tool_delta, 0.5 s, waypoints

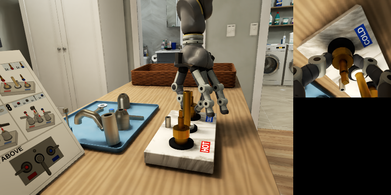R 126 200 596, -5 99 -15, 58 -9 -81, 31, tips 0 -28 175, 30 95 177, 0 27 179, -30 94 177. Base. Camera 1117, -1 28 96, 100 5 0

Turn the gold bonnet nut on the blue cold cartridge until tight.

R500501500499499499512t500493500i500507496m500506500r500507496 B500500500
